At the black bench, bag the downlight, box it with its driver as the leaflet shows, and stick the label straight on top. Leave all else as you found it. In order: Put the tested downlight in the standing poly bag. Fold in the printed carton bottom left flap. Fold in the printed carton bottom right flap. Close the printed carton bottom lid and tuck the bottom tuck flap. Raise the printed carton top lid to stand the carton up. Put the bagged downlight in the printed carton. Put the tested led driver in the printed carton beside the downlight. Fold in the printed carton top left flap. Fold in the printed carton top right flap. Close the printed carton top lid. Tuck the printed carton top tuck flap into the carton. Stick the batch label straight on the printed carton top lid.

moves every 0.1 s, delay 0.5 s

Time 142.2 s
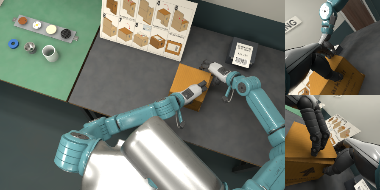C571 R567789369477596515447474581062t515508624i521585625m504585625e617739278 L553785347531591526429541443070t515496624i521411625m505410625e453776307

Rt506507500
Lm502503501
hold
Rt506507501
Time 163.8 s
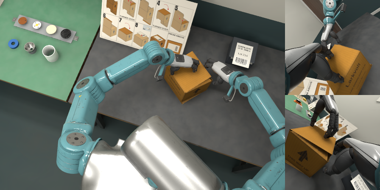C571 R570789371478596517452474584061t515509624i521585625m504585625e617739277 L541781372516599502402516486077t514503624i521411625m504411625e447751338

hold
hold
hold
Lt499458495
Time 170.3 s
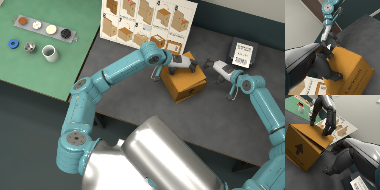C571 R571789372476596516449473582062t515508624i521586625m504585625e617739278 L539780371518598502402518488069t515495624i521411625m504411625e444752337

hold
Lt500500501
hold
hold
hold
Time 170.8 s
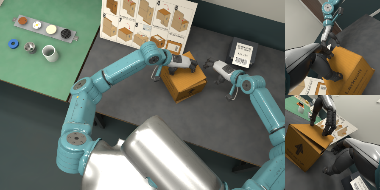C571 R571789372476596516449473582062t515508624i521586625m504585625e617739278 L539780371518598502402518488069t515495624i521411625m504411625e444752337

Lt500500499
hold
Lt500501499
hold
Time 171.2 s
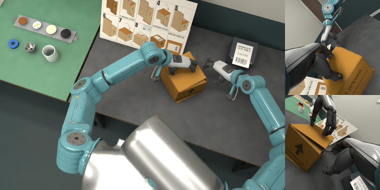C571 R571789372476596516449473582062t515508624i521586625m504585625e617739278 L539780371518598502402518488069t515495625i521411625m504411625e444752337

hold
hold
hold
hold
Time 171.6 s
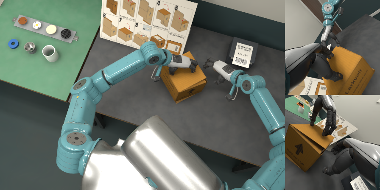C571 R571789372476596516449473582062t515508624i521586625m504585625e617739278 L539780371518598502402518488069t515495624i521411625m504411625e444752337

hold
hold
hold
Lt501501501
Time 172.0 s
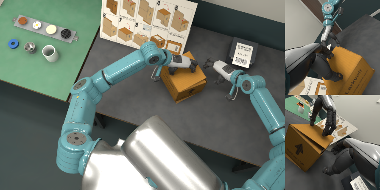C571 R571789372476596516449473582062t515508624i521586625m504585625e617739278 L539780371518598502402518488069t515495624i521411625m504411625e444752337

hold
hold
hold
hold
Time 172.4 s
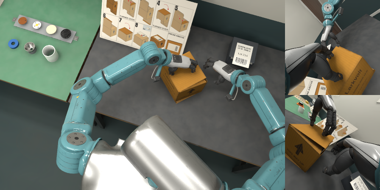C571 R571789372476596516449473582062t515508624i521586625m504585625e617739278 L539780371518598502402518488069t515495624i521411625m504411625e444752337

hold
hold
Lt501502499
hold
